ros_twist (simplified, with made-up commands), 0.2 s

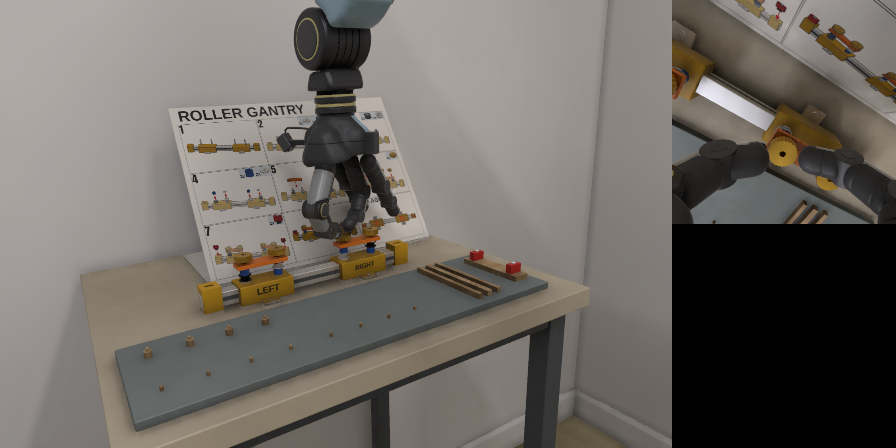R 741 -443 70, -1 0 -100, -36 -93 0, 22, tips 0 -24 158, 30 125 157, 0 21 160, -30 122 159. Camera 618 261 272, 18 -95 -26, -98 -17 -5

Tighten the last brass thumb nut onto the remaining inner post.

twist: {linear: {x: -0.001, y: -0.002, z: 0.001}, angular: {x: 0.00, y: 0.00, z: 0.00}}
gripper: {position: 0.022}
thumb: {thumb_x: 0.000, thumb_y: 0.000, thumb_z: 0.000}
index: {index_x: 0.000, index_y: 0.000, index_z: 0.000}
middle: {middle_x: 0.000, middle_y: 0.000, middle_z: 0.000}
ring: {ring_x: 0.000, ring_y: -0.006, ring_z: 0.002}
